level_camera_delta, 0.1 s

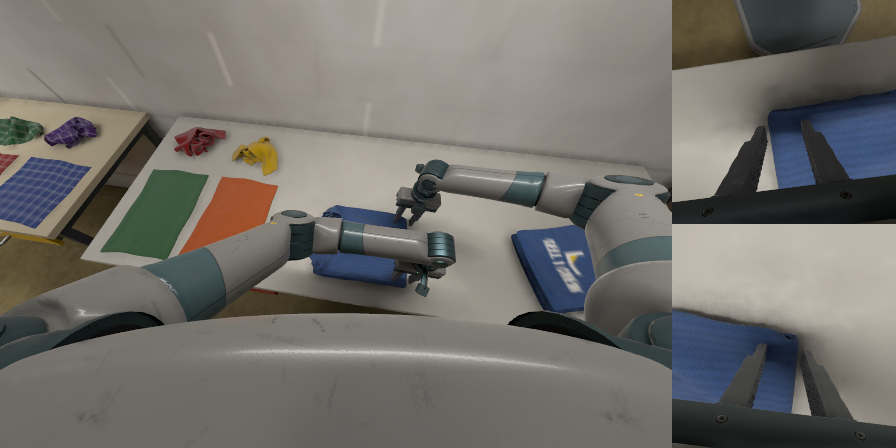R 250 770 420, -7 100 1, 98 7 -16, 46. L 218 771 205, -7 100 1, -98 -7 16, 46. Base. Head 0 62. Camera 1627, 0 88 47, 100 0 0

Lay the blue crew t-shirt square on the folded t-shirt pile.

R500509499500500500500 L500509500500500500500 B500500500
